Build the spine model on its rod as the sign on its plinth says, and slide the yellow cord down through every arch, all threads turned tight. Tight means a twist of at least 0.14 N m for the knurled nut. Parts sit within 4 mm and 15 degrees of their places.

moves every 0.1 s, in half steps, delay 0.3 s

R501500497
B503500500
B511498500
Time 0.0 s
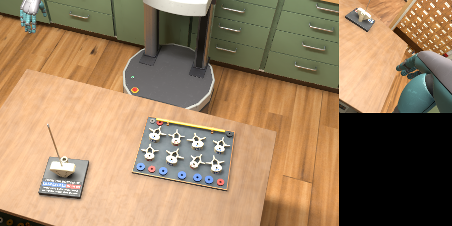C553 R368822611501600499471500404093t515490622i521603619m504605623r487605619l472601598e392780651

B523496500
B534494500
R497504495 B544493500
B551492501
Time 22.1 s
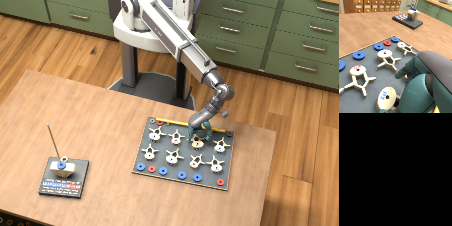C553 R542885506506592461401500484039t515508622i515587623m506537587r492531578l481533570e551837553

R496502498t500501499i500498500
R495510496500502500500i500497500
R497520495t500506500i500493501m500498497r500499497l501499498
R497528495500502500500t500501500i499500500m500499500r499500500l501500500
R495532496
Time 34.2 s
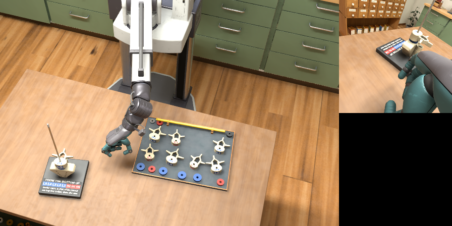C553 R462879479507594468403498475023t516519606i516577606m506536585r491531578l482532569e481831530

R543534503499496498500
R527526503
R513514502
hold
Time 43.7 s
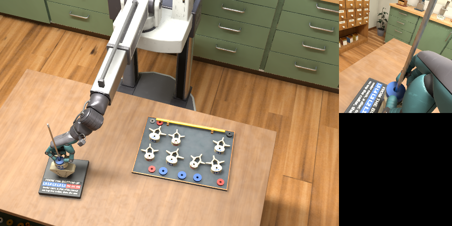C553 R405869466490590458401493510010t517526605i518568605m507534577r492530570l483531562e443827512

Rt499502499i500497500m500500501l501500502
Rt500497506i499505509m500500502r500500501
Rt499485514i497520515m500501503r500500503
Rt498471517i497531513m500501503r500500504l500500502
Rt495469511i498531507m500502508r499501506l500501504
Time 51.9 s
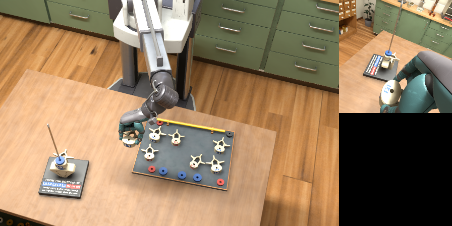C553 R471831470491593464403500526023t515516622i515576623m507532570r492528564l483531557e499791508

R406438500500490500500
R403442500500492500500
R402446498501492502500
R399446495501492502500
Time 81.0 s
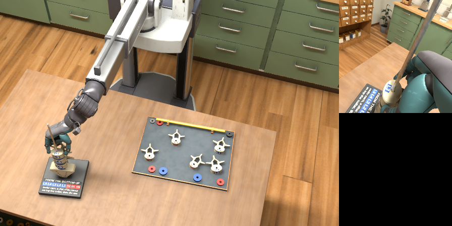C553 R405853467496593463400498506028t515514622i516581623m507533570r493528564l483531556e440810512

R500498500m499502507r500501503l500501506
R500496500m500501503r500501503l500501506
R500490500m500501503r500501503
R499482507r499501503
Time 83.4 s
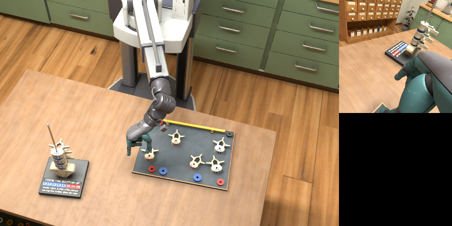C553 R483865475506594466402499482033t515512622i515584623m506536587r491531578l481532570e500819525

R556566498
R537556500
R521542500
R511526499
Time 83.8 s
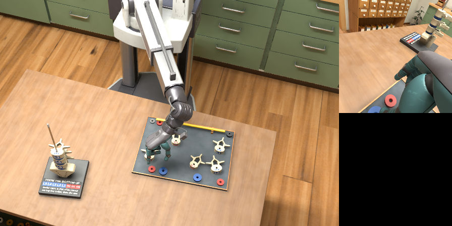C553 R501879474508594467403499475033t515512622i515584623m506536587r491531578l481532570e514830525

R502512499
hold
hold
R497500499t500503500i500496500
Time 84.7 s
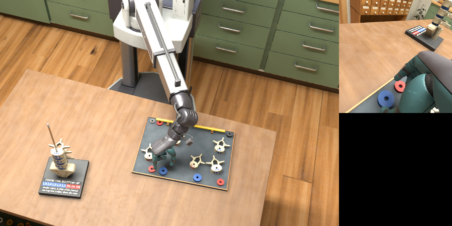C553 R505887474508594467403500475030t515514622i515581623m506536587r491531578l481532570e519838525

R499510498t501501500
R498518497t501502500
R498528497t500498500
R498534497t500503500i500495500m500500499r500500499l501500500
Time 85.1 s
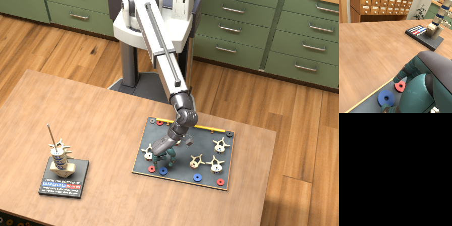C553 R505887474508594467403500475024t515517622i515576623m506536587r491531578l481532570e519839525

R499528498t500501500i500499500m500501500r501500500l501501501
R497516499t500503500i500498500m500501500
R497508499i500502500m500500501
hold
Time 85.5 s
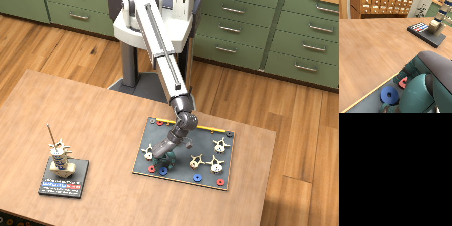C553 R505893474508594467403500475024t515517622i515575623m506536587r491531578l481532570e519843524

Rr499500499
hold
Rt500502500i500498500
Rt500505500i500495500
hold
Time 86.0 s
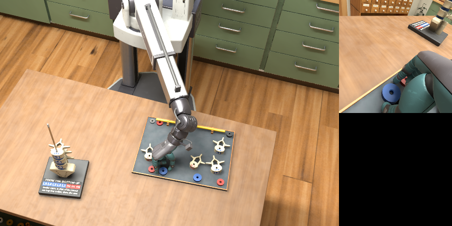C553 R505895474508594467403500475021t515519622i515575623m506536587r491531578l482532571e519845524

Rt500505500i500494500
Rt500505500i500494500
Rt500501500i500498500
Rt500506498i501494499m500499498r500499498l501500499
Rt500507498m500498496r500499496l501499496
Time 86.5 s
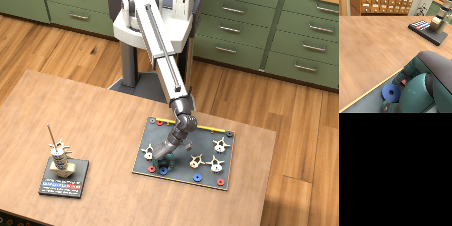C553 R505895474508594467403500475016t516522622i515570623m506536587r491531578l482532571e519845524

R497498499t500509498i501492499m500498496
R497488499t500507499i500494499m500498496r500499496l502499496
R497476499m500498496r500499496l501499496
R493458499t500506499m500499496r500499496l501500497
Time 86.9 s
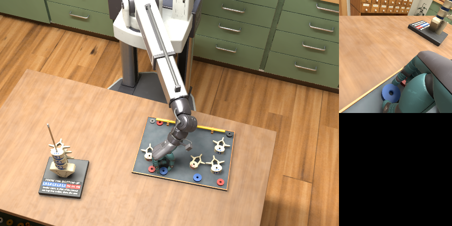C553 R505895474508594467403500475014t516523622i516569623m506535585r491531576l482532568e519845524

R487440498r500499496
R476420498m500500498r500500497
R464408497500502500500
R452404497500504500500
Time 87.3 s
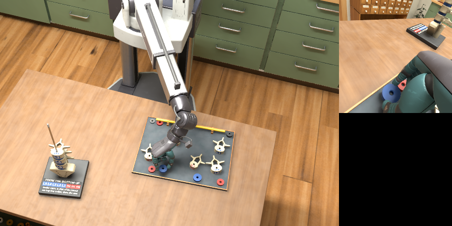C553 R504889474508594467403500475013t515523622i515568623m507533580r491530572l483531564e519841524

R444406495500506500500
R439410493500508500500
R434414494500510500500
R431418495500510500500t500507498m500500499r500500498
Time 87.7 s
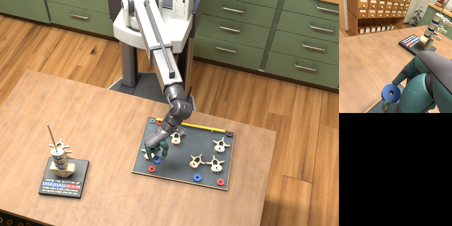C553 R497870473508594467403500477013t515523622i515568623m507534579r492530571l482531563e513826524

R428420495498510501500t500508498i501493499m500500498r500500497l501500500
R425420494498510501500m500500497l501500499
R423422493500512500500r500500497
R420424492500512500500r500500497
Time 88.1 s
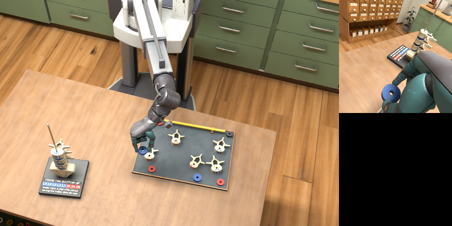C553 R483852472506594467401500483013t515523622i515569623m507534579r492530571l482531563e503810522

R420428492500512500500t501507499r500500498
R420430492500512500500t501506499i501494499r500500499l501500501
R418430493500512500500m500500501
R415430493499512503500t500506499l501500502
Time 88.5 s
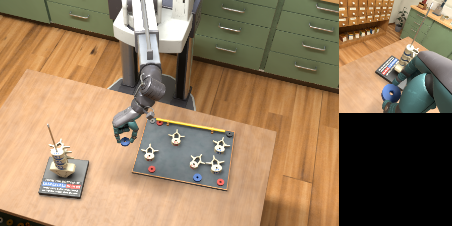C553 R467835471503594466400500491013t515523622i515569623m507534576r492530569l483531561e491796519

R414432494499512503500r499500500
R412436495500512500500t500507499m500500501
R409440494500510500500
R407444493500510500500
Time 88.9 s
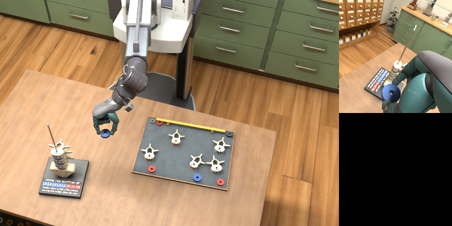C553 R450820470500594466400500500013t515523622i515568623m507534577r492530569l483531562e479783515

R406446491498508501500
R401454492498506501500
R401462492501504502500
R409476494
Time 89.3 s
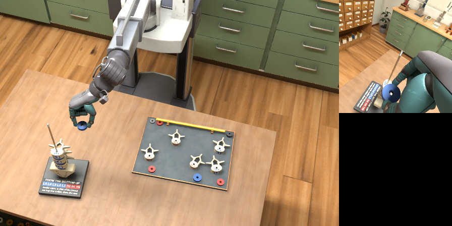C553 R431808469498594466400501507013t515523622i515569623m507534578r491529570l483531562e464771511

R423490493
R442498496
R460502498
R478502498
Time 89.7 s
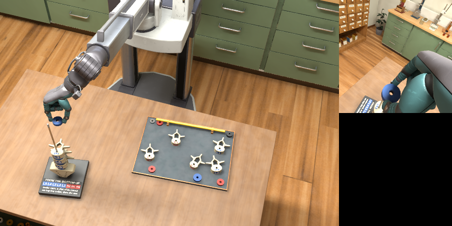C553 R412801468497594467400500509013t515523622i515569623m507534578r491529570l483531562e447764508

hold
hold
hold
hold
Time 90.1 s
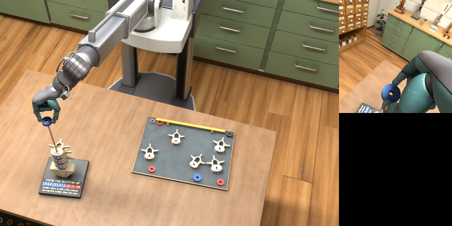C553 R405801467497594466400500509013t515523622i515569623m507534578r491529570l483531562e440764508

R498506501
R497512499501502497500
R497514499
R497510499
R498510501
R498512501
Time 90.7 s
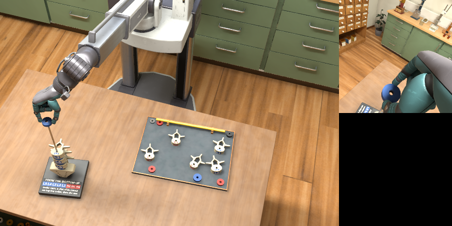C553 R405802467497594466400500510013t515523622i515569623m507534578r491529570l483531562e440765508

R497514499
R499516498
R500528500
R498544501
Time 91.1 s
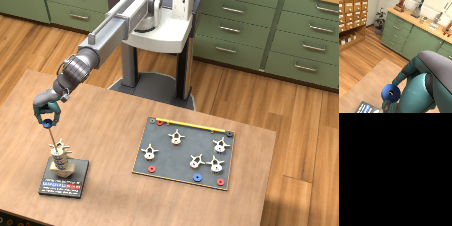C553 R405805467497594467401501510013t515523622i515569623m507534578r491529570l483531562e439767508

R497564499
R497580499
R500598500
R500608500500498500500
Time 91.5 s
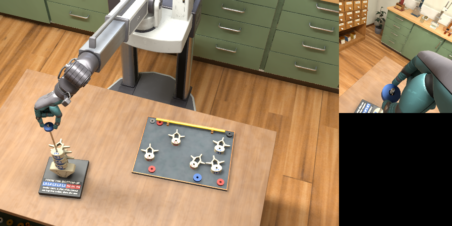C553 R405811467497594467401501510013t515523622i515569623m507534578r491529570l483531562e440772508

R497604499
R497592499
R498574501
R498556501
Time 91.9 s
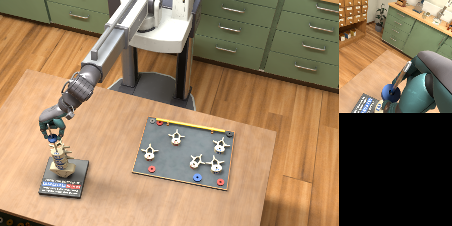C553 R405830467497594467400501510013t515523622i515569623m507534578r491529570l483531562e440789509

R498534501t501507498r500500499
R497518499
hold
Ri500494500
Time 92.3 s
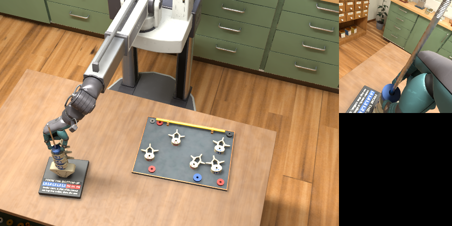C553 R405847467497594467400501509013t515523622i515569623m507534578r491529570l483531562e440804509

R500500500
hold
hold
hold
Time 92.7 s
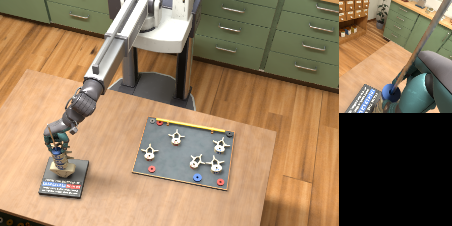C553 R405849467497594467400501509013t516523622i515569623m507534578r492530570l483531562e440806509

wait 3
Rt500503500i500497500l500500501
Rt500501500i500501500r500499500l500500499
Rt500499500r500500501l501500500
R498498501i500501500r500501500l501500500
R499488507t500499500i500501500r500501500
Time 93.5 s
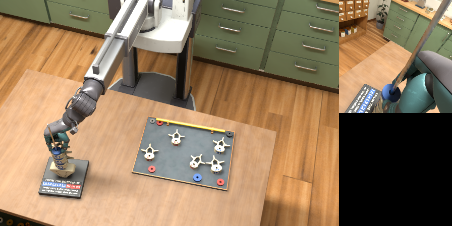C553 R405849467497594467400501509013t516523622i515569623m507534578r492530570l483531562e440806509

R500478516t500499500i500502500r500500499
R504474535t500495500i500505500l500500501
R515480551t500492500i500510500m500501503r500500503l500500502
R548494549t500490500i500511500m500501505
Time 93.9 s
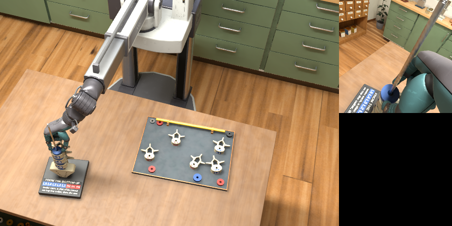C553 R405847468498594467400501509015t516522622i515570623m507534578r492530571l483531562e440805510

R583510533t500491500i500510500m500501506l500500502
R602520518t499495500m500501505r500501503l500500502
R606524509t499499500r499501504l499502506
R606524504m499501503
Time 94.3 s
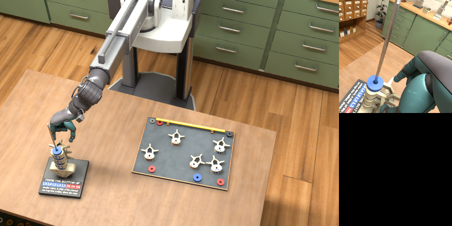C553 R412844477497594466400501509029t516513622i515580623m507535581r492530573l483531564e444802518

R605522503500498500500l500502505
R605522503499496498500
R605524503499494498500
R606524500499494498500l500500501
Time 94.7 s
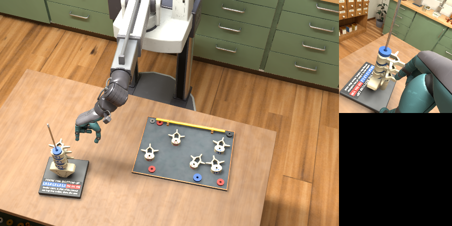C553 R435849479497594466400500510034t515511622i515584623m506536586r491531578l482532569e463806521

R605524498499494498500
R605524498499494498500
R603524499499492498500
R605522498499492498500
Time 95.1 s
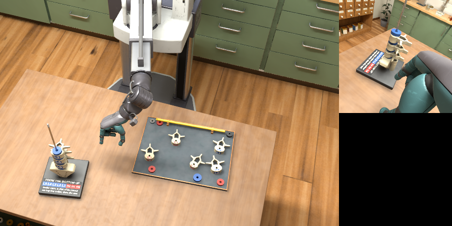C553 R457854479498594465400500506034t515511622i515584623m506536587r491531578l482532570e482810523

R604522496497492499500
R604524496497492499500
R603524499499492498500
R605524498499492498500
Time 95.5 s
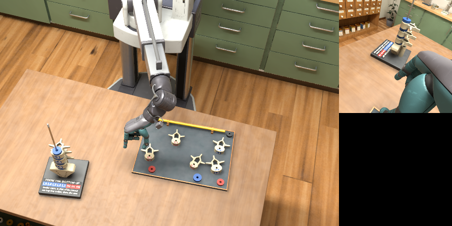C553 R480859479500593464400500501034t515511622i515584623m506536587r491531578l482532570e500814524

R604526496499492498500
R604528496499494498500
R603526499499494498500
R603526499497492499500
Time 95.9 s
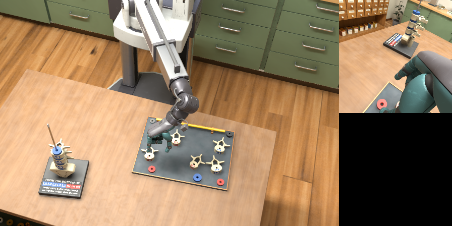C553 R502864478502593463400500496034t515511622i515584623m506536587r491531578l482532570e518819525

R602528497
R602532497499494498500
R602532497499494498500
R600534498
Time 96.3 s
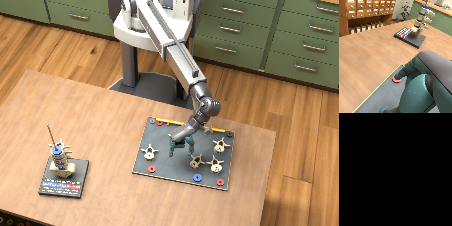C553 R525870478503592462400500491034t515511622i515584623m506536587r491531578l482532570e537824525

R598538499500496500500
R585538500
R568534498
R546528499
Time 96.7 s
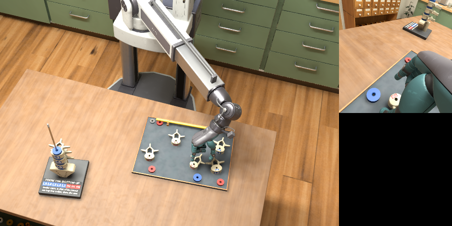C553 R546877477504592461401499489034t515511622i515584623m506536587r491531578l482532570e555830524

R528522500
R512512500
hold
R497500499
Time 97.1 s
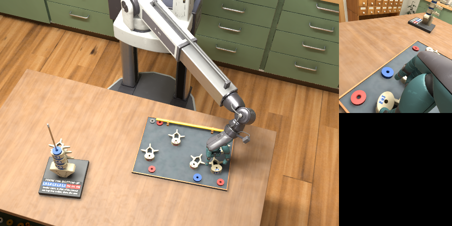C553 R560884477504592461401499487034t515511622i515584623m506536587r491531578l482532570e569837523

hold
R499502498t500501500i500499500
R499510498t500502500i500498500
R498520497500502500500t500506499i500494500m501499497r501499496l501500498
R498528497t500501500i500499500m500501500r500500499l501500501
R498532497
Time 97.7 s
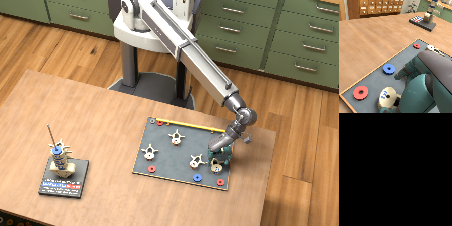C553 R561885477504592461401499487034t515511622i515584623m506536587r491531578l482532570e571838523

R496526498
R497516499m500500501
R497506499
hold
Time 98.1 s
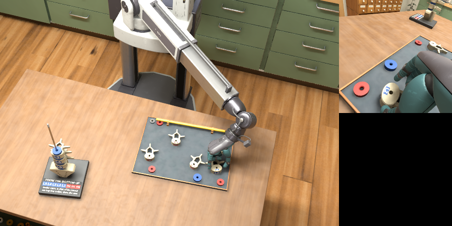C553 R561891476504592461401499488030t515514622i515581623m506536586r491531578l482532570e571843523

hold
hold
hold
hold
